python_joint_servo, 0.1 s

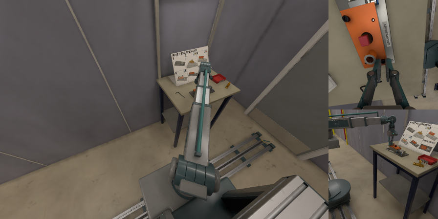R joints 41 96 117 117 0 -96 59, 574 -450 914, 0 0 -100, -99 16 0, 9. Torso joints 573. Base. Camera 24 137 1558, 58 -27 -77, -43 -90 0
arm.servo_j([0.709, 1.684, 0.117, 0.117, -0.003, -1.683, 1.027])
arm.gripper.move(0.009)
torso.move(0.573)
base.move(0.000, 0.000, 0.000)

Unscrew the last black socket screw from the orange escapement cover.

arm.servo_j([0.711, 1.684, 0.116, 0.116, -0.002, -1.682, 0.650])
arm.gripper.move(0.007)
